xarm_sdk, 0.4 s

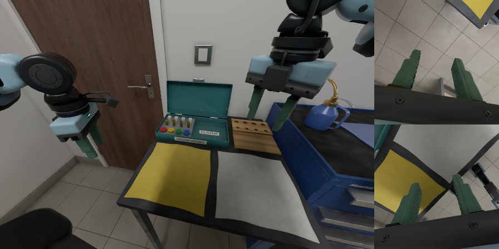R 494 -51 259, 1 0 -100, -50 -86 -1, 46. L 367 374 143, -1 0 -100, -85 -53 1, 46. Base. Head 20 36. Camera 214 30 412, 76 28 -58, 34 -94 0
right.set_servo_cartesian([493.9, -51.0, 259.5, -179.6, -0.2, -30.3])
right.set_gripper_position(356)
left.set_servo_cartesian([367.1, 374.1, 143.1, 179.6, 0.3, -58.2])
left.set_gripper_position(358)
base.move(0.0, 0.0, 0.0)
head.move(20.1, 35.5)

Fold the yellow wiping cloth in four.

right.set_servo_cartesian([491.5, -20.1, 219.6, -179.5, 0.1, -44.9])
left.set_servo_cartesian([390.7, 344.6, 124.3, 180.0, 0.1, -65.2])
base.move(0.0, -0.1, 0.0)
